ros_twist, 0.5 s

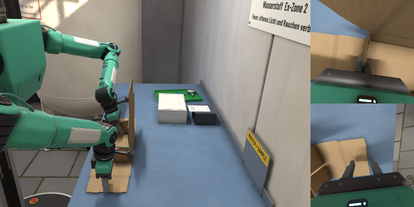R 473 -269 35, 0 8 -100, 1 -100 -8, 48. L 482 121 18, 36 -1 -93, 0 -100 1, 3. Base. Camera 619 -969 647, 2 92 -40, 100 -2 2

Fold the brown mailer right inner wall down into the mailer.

right_twist: {linear: {x: -0.001, y: -0.001, z: -0.047}, angular: {x: 0.01, y: 0.02, z: 0.00}}
right_gripper: {position: 0.048}
left_twist: {linear: {x: -0.001, y: 0.000, z: 0.000}, angular: {x: 0.00, y: 0.00, z: 0.00}}
left_gripper: {position: 0.000}
cmd_vel: {linear: {x: 0.000, y: 0.000}, angular: {z: 0.000}}
